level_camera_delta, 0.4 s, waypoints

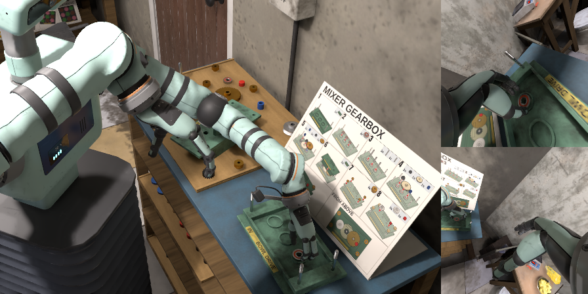R -64 536 589, 0 100 0, 93 0 -37, 81, tips 13 -10 103, 18 89 104, 3 90 105. L 185 963 745, 1 100 0, -47 0 88, 36, tips 12 -15 105, 20 -63 105, 5 -63 105. Base. Camera 1848, 0 65 76, 100 0 0

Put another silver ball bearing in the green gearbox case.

R500500500500500500500 L500501501500500500502t501501500i500499500m500499500
